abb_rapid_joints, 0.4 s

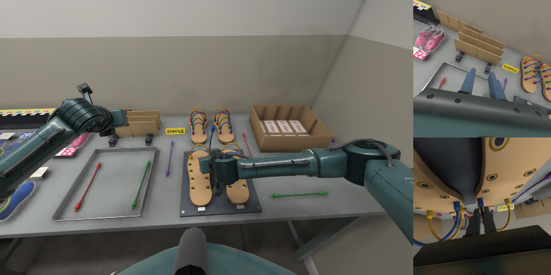R joints 69 29 -99 107 14 -68 88, 527 -47 67, 76 14 -63, -18 98 0, 10. L joints 49 47 -44 112 27 -82 -125, 582 268 214, 76 12 -63, 17 -98 2, 30. Torso joints 443. Base. Camera 113 -6 539, 75 -5 -66, -7 -100 0
T_ROB_R: MoveAbsJ [68.8,28.9,-99.4,106.6,13.7,-67.8,88.5], vmax, fine, tool0;
T_ROB_R: g_MoveTo 9.7;
T_ROB_L: MoveAbsJ [48.7,46.8,-43.6,112.0,26.5,-82.0,-125.2], vmax, fine, tool0;
T_ROB_L: g_MoveTo 29.6;
Set_torso [442.7];
Set_base [0.0,0.0,0.0];

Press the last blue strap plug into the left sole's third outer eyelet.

T_ROB_R: MoveAbsJ [68.9,28.7,-99.6,106.4,13.8,-68.1,88.2], vmax, fine, tool0;
T_ROB_R: g_MoveTo 20.5;
Set_base [-0.1,0.1,0.0];
